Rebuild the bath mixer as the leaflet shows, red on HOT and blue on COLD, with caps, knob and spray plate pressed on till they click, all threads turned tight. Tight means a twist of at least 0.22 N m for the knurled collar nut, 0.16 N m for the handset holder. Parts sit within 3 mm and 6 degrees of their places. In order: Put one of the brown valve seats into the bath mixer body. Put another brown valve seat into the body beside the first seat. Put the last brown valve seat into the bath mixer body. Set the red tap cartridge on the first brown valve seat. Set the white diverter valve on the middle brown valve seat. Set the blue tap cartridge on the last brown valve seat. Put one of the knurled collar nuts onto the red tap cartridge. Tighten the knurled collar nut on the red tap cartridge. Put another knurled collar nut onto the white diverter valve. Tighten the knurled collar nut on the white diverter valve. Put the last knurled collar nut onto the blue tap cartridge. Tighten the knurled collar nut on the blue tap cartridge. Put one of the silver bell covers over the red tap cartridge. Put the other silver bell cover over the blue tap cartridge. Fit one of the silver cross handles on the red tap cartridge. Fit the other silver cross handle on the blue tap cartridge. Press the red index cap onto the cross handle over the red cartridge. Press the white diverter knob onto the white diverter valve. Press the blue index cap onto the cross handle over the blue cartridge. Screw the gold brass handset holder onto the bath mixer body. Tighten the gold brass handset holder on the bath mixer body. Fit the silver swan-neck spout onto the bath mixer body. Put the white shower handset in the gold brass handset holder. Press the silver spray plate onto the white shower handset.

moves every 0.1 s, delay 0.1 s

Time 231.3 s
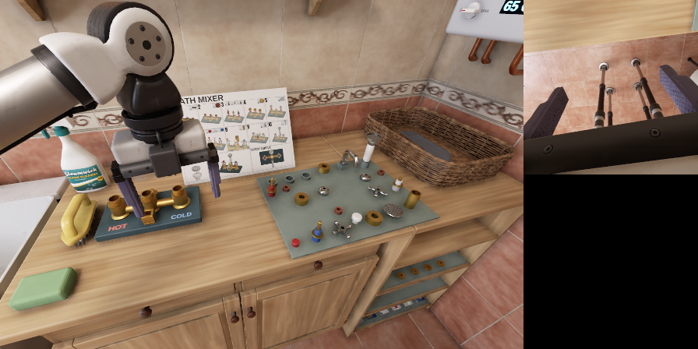C537 R466565318500600500593500537110e412540254 E478537

hold
B501500497
B503500488
B507501476
B510501463
B514501452
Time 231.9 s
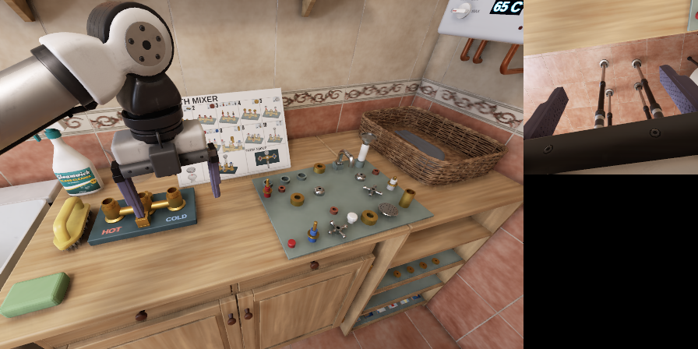C537 R466565318500600500593500537110e412540254 E478537

B516501442
B519501433
B521501426
B522501421
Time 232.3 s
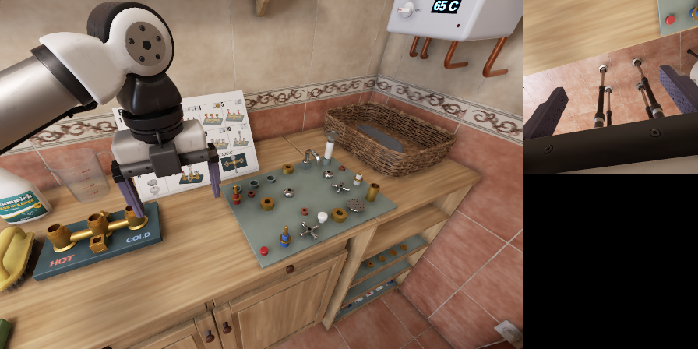C537 R466565318500600500593500537110e412540254 E478537

B523501419
B523501418
B523501419
B521501422
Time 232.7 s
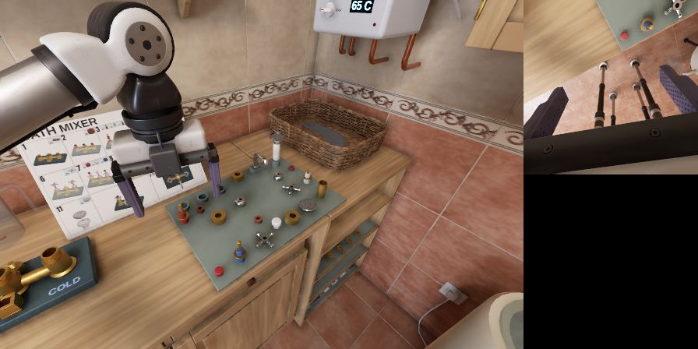C537 R466565318500600500593500537110e413540258 E478537

B520501428
B518501435
B516501444
B513501454
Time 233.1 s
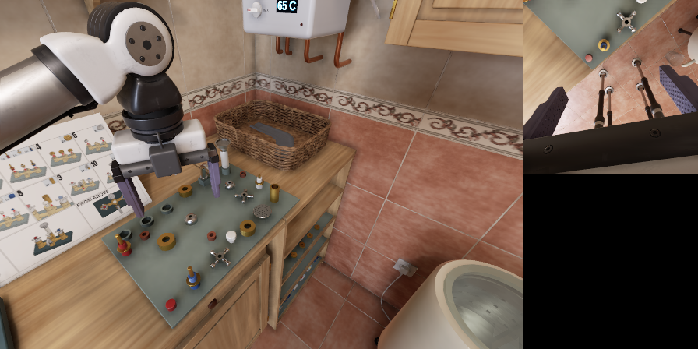C537 R466565318500600499593500537110e413540257 E478537

B510501466
B506501478
B502500490
hold
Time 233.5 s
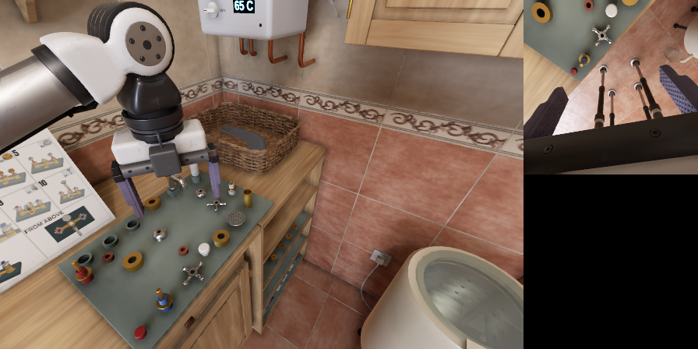C537 R466565318500600499593500537110e412540254 E478537

hold
hold
hold
hold
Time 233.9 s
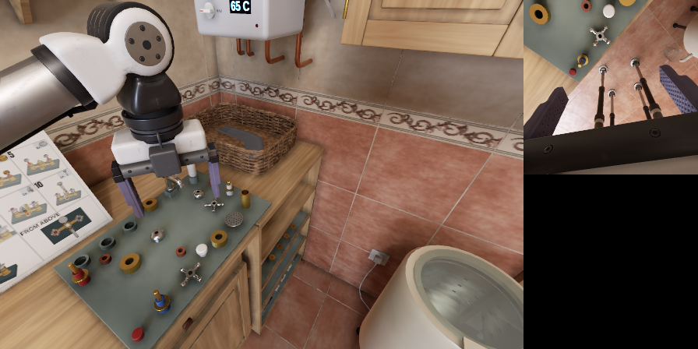C537 R466565318500600500593500537110e412540254 E478537

hold
hold
R500501500e499498500
Re498496499
Re497493499
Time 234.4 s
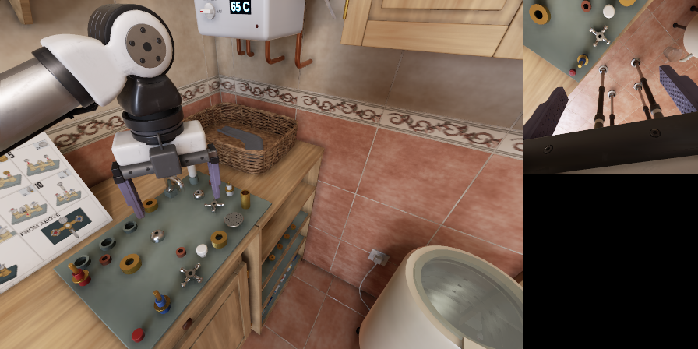C537 R466568318500600500593500537110e411542254 E478537

Re496492499
Re495490499
Re496489498
Re496489498
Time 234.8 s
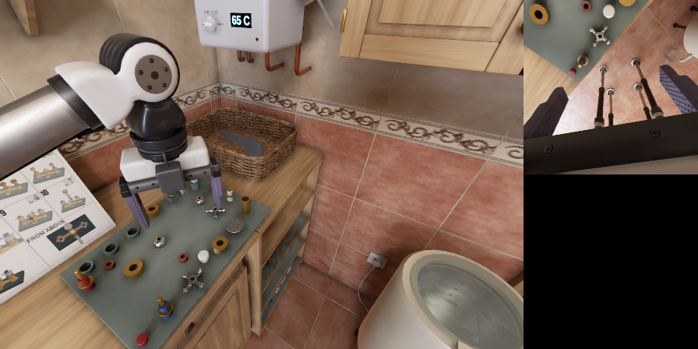C537 R466574318500600500593500537110e410545254 E478537

Re496490499
Re497491499
R500500500e498493499
R500499500e499495500
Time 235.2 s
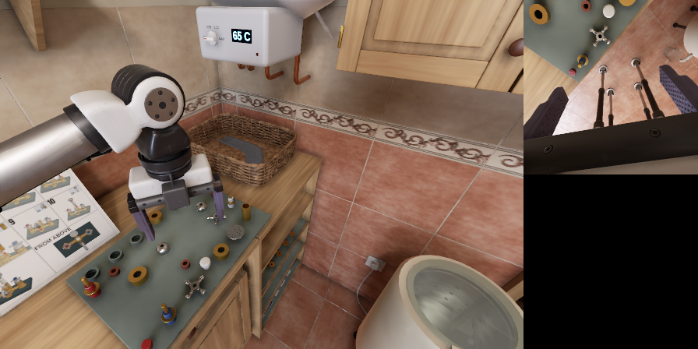C537 R466581318500600500593500537110e409548253 E478537

hold
hold
hold
hold
E501500
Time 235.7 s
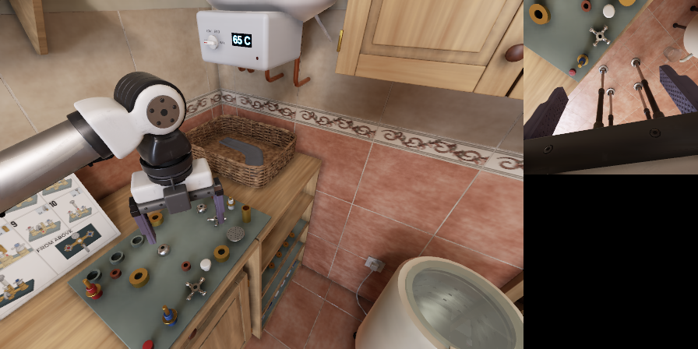C537 R466582318500600500593500537110e408548253 E478537

E515500
E543500
E579500
E611500
E632500
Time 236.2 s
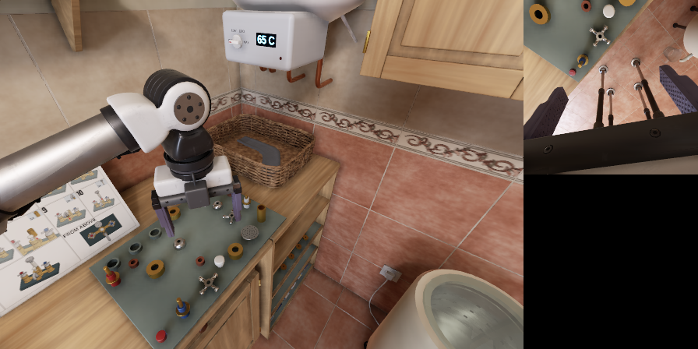C537 R488582324500600500599500514110e417548274 E492537

E637500
E626500
E598500
E561500
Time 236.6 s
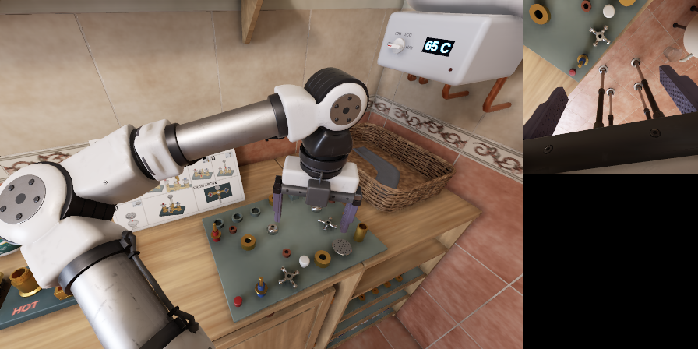C537 R533582318500600500594500467110e447548307 E519537

hold
hold
hold
hold
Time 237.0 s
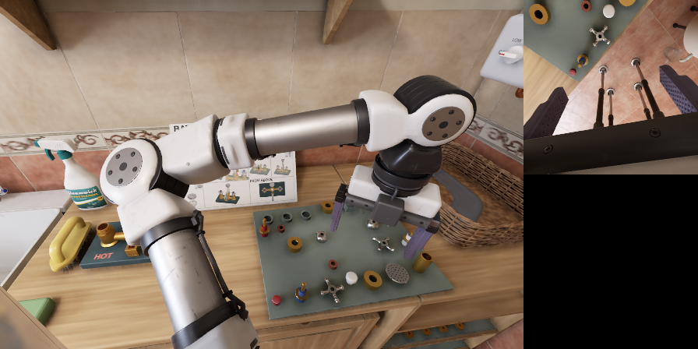C537 R546582312500600500588500453110e460548314 E528537

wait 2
R500497508500498500460
R500497518500495500460
R500507531500491499460
R500521540500489500460
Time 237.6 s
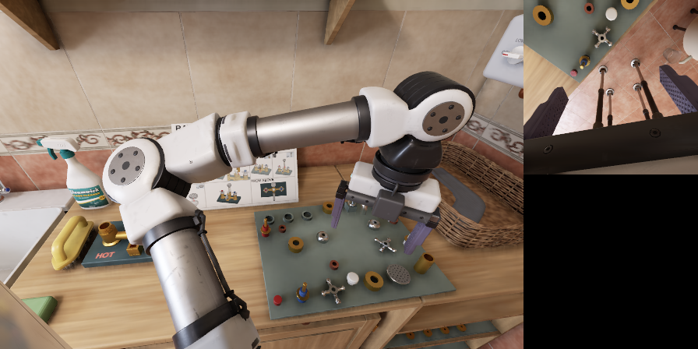C537 R547582318500600500591500458091e460549314 E528537

R499531544500488500460
R500536542501488500462
R500542534501490500500
R500547525501493500500e498519505
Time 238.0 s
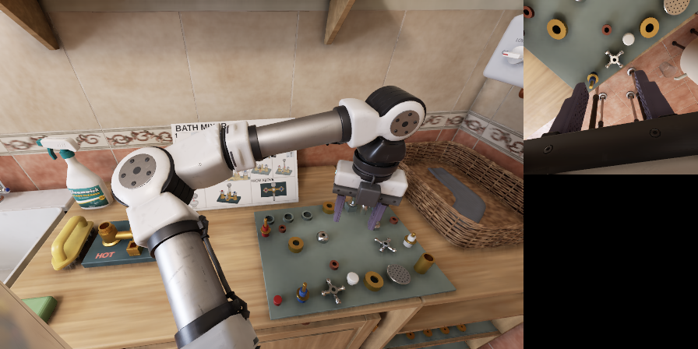C537 R547594333500600500596500472042e460556317 E528537

R500549517501495500500
R499549511
R500549507500498500500
R500548504
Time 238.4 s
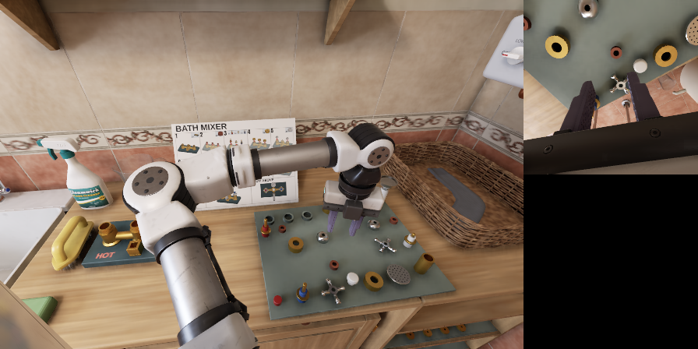C537 R546613339500600500597500478039e459565319 E528537

R500540502
R500529501
R499515500
hold
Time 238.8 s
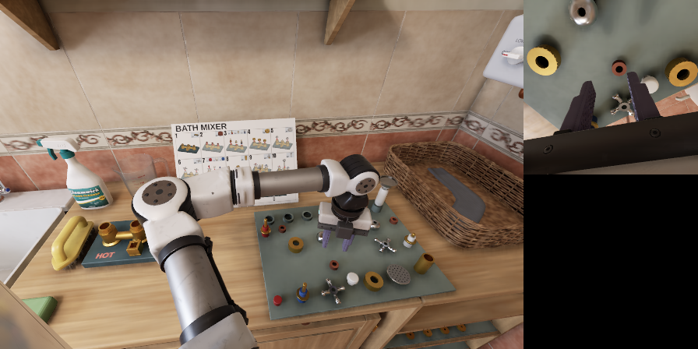C537 R546628340500600500598500479039e459571319 E528537

hold
hold
R505506494
R509513489
R508524490
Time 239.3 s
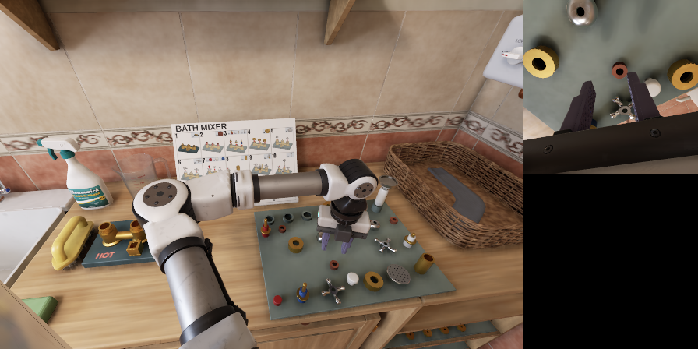C537 R548631338500600500598500479039e459572320 E528537

R503530497
R500529500
R500522500
R500511500
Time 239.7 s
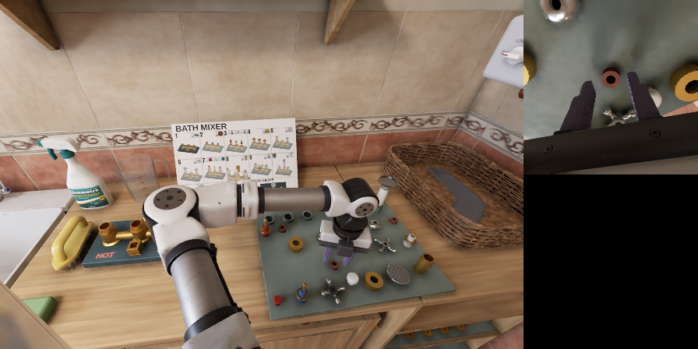C537 R549641337500600500598500479039e460577321 E528537

R500504500
hold
R500500500500500500461
hold
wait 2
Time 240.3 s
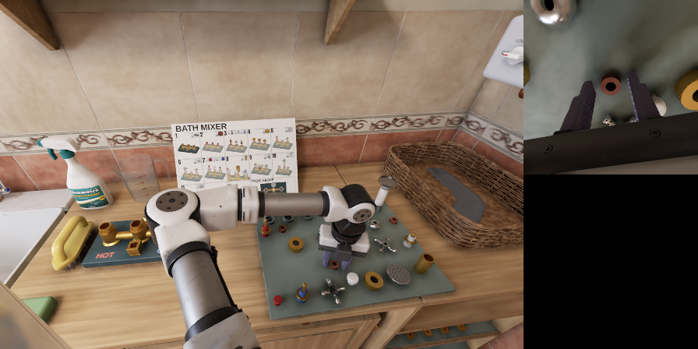C537 R549642337500600500598500479039e460577321 E528537

hold
hold
hold
hold
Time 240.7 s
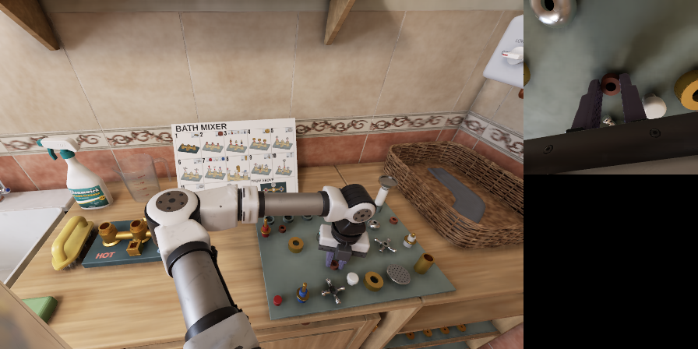C537 R549642337500600500598500479022e460577321 E528537

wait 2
R499489500
R495477500500499500500
R484465502501497500500
R471462503500495500500
R458466505500493500500
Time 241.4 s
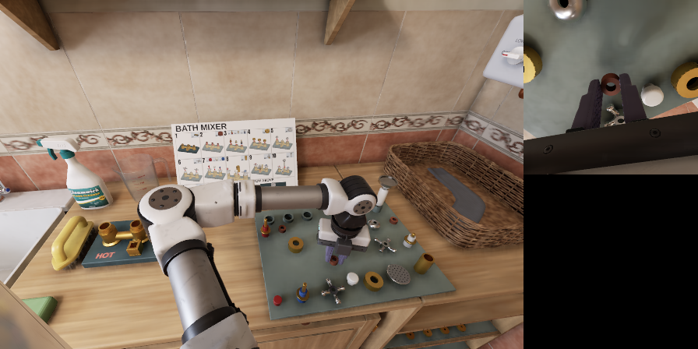C537 R545633338500600501598500481022e455571317 E528537

R450474506499491500500
R445482507500490500500
R443486507500490500500
R443490507500491500500
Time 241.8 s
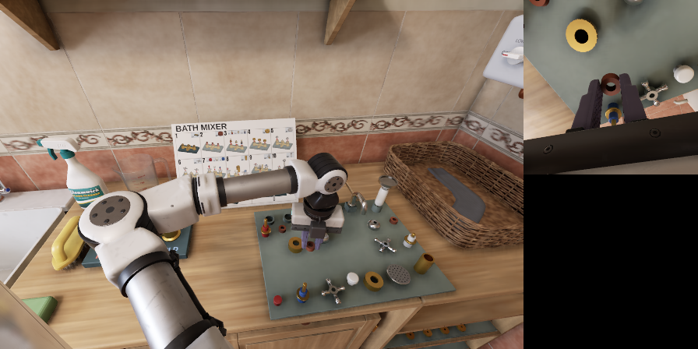C537 R522622340501600501600499495022e439568302 E528537

R442493507499490500500
R442495507500490501500e474505462
R442496507500490501500e477506463
R443496507500491501500e481503465
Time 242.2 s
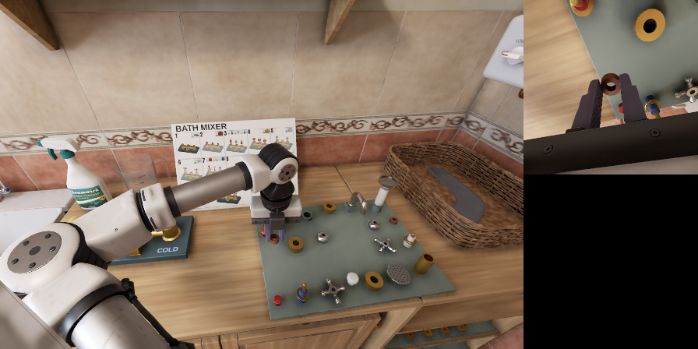C537 R502620343500600500600500507022e428569287 E528537

R442496508500490500500
R442496507500490500500
R442497507500490500500
R442497507500490501500
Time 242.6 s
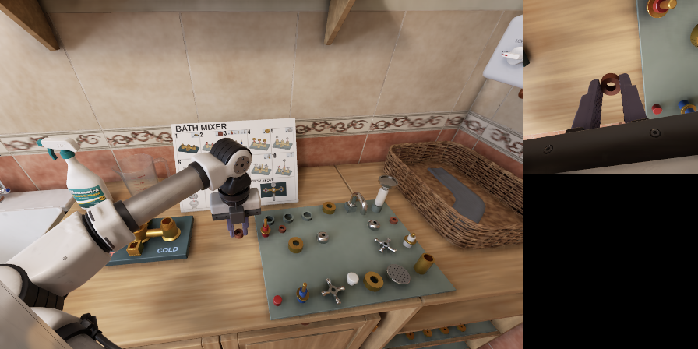C537 R479618346501600500598499520022e423570273 E528537

R442496507500490501500
R442496507500490501500
R443496507500491500500
R442497507500490500500
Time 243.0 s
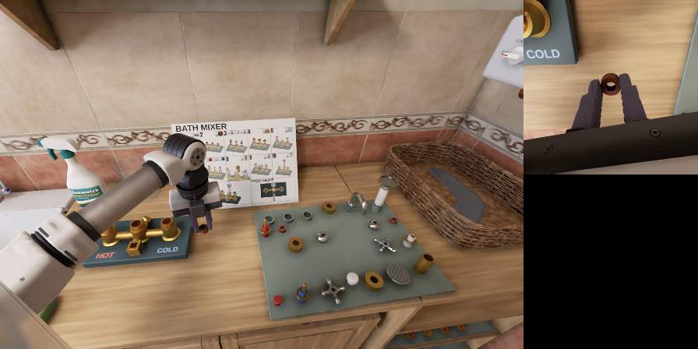C537 R453617349501600500594499535022e420570265 E528537

R442497507500490501500
R442496507500490501500
R443496507500490501500
R442496507500490501500
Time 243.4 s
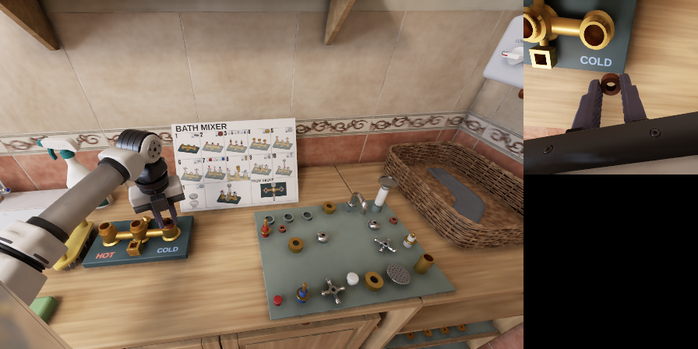C537 R430615352501600500588499547022e420569263 E528537

R443497507500490501500
R443496507500491500500
R443496507501491501500
R443496507501490501500
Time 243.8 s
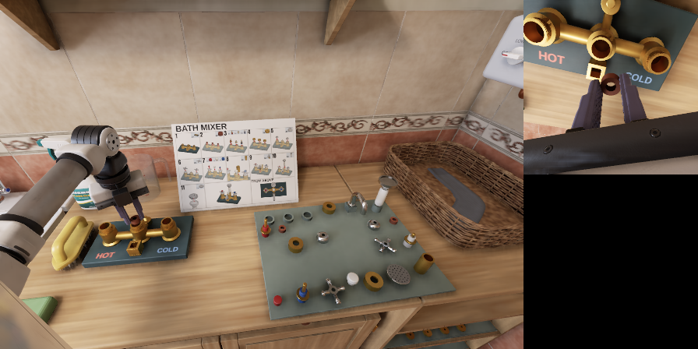C537 R410614354501600500582499557022e421568266 E528537

R445498507500490501500
R457501506500493501500
R470505505500495501500
R485504503
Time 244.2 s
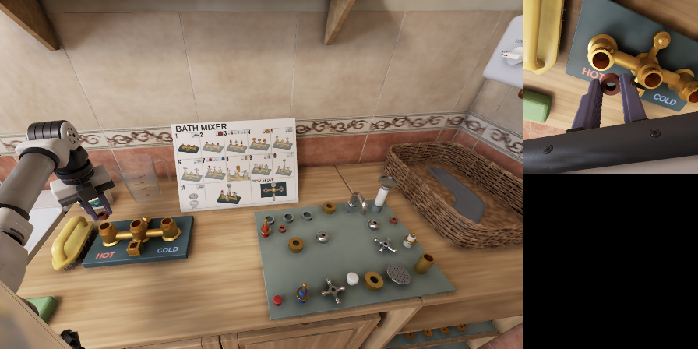C537 R390614356501600500575499566022e423568274 E528537

hold
R500500501
hold
R500500500
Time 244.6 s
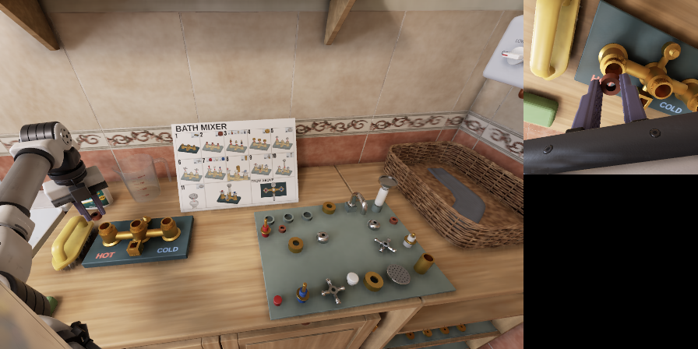C537 R388614357500600500574500568022e423568275 E528537

R501503500
R502509500
R503514501
R503515501
R503512500
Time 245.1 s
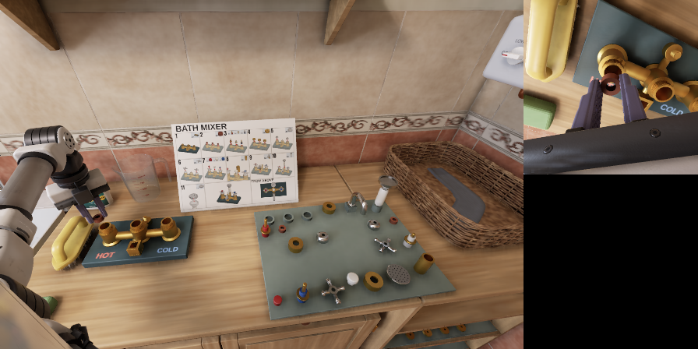C537 R389619357500600500574500568022e423570274 E528537

hold
hold
hold
R499504500
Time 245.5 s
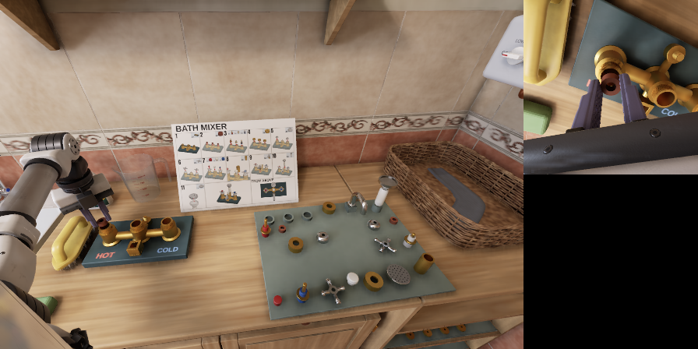C537 R389620357500600500574500568022e422571273 E528537

R499509500
R499511500
R500509500
R500505500
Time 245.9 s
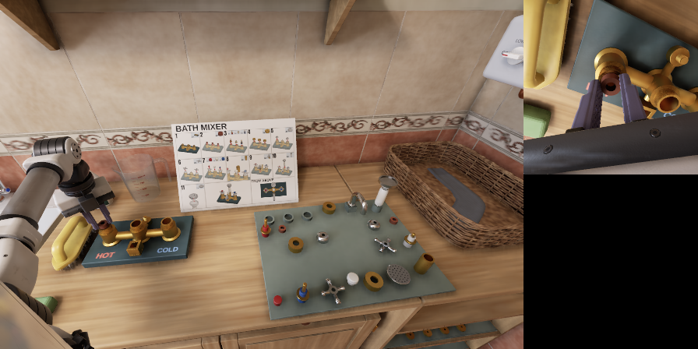C537 R389624357500600500574500568022e422573273 E528537

hold
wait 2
R500501500500500500510
hold
hold
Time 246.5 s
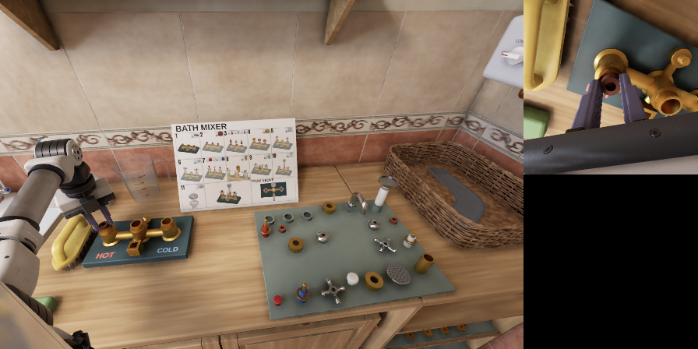C537 R389625357500600500574500568022e422573273 E528537

hold
hold
hold
hold
